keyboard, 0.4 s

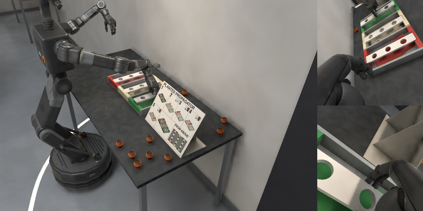R -25 1079 1637, -1 100 0, 53 0 -85, 49, tips 16 14 124, 25 78 126, 6 78 125, -10 43 56, -22 42 51. L -407 824 2196, -1 100 0, -71 0 71, 72, tips 15 -3 124, 24 -90 126, 6 -90 125, -10 -40 66, -21 -39 60. Base. Camera 1157, 0 59 81, 100 -1 0

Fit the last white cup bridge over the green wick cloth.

R> f4 x15 thumb -1 -1 0 L> x1
